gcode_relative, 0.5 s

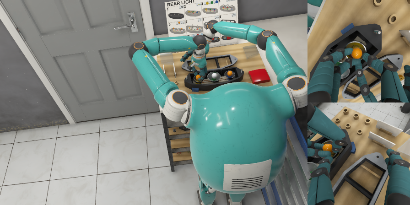R 478 118 949, -39 53 -75, 80 60 0, 126, tips 0 -74 146, 12 74 147, -12 74 147. L 401 97 950, 1 2 -100, 78 63 2, 11, tips 0 17 144, 12 -21 146, -12 -2 140. Base. Camera -637 252 2099, 61 7 -79, -5 -99 -12

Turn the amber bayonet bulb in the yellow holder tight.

T1 G91 G1 X1.7 Y-1.9 Z2.4
T1 M100 (thumb) 0.0 -3.7 -1.3
T2 G91 G1 X1.0 Y0.2 Z3.7 A0.0 B0.0 C0.0 S0.3
T2 M100 (thumb) 0.0 16.2 9.9
T2 M100 (index) 0.0 -12.6 6.8
T2 M100 (middle) 0.0 -13.6 6.7
